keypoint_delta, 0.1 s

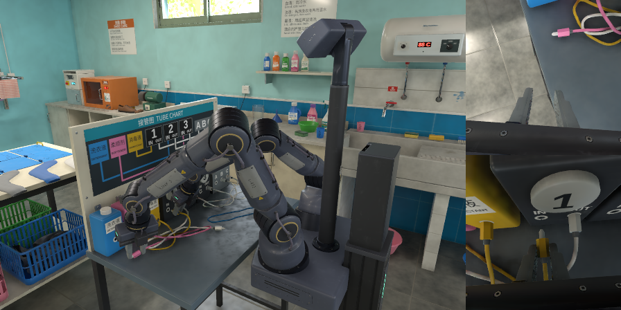R -232 627 1206, -41 88 25, 54 1 84, 17. L -296 575 848, -20 94 29, 82 0 57, 30. Base. Camera 691, 0 31 95, 100 1 0

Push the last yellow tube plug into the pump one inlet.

R500503500508500514491500487 L500500500 B500500500
